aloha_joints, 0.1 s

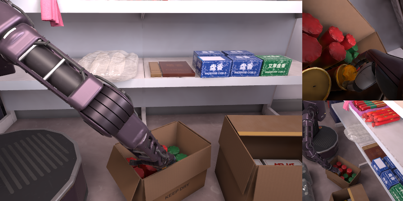R joints 30 56 -85 64 66 6 -6, 423 -369 172, 13 -13 -98, 89 45 5, 39, tips 12 15 105, 17 67 105, 3 66 105, -10 61 102, -23 62 92. Torso joints 217. Camera -45 -713 765, 67 59 -45, 66 -75 0
[0.530, 0.985, -1.483, 1.112, 1.151, 0.102, -0.102, 0.48, 0.012, 0.015, 0.105, 0.017, 0.067, 0.105, 0.003, 0.066, 0.105, -0.010, 0.061, 0.102, -0.023, 0.062, 0.092, 0.217]

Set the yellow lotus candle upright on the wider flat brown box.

[0.333, 1.068, -1.106, 1.304, 1.078, -0.086, -0.174, 0.29, 0.013, 0.029, 0.102, 0.017, 0.057, 0.104, 0.003, 0.061, 0.104, -0.010, 0.061, 0.102, -0.024, 0.062, 0.092, 0.217]
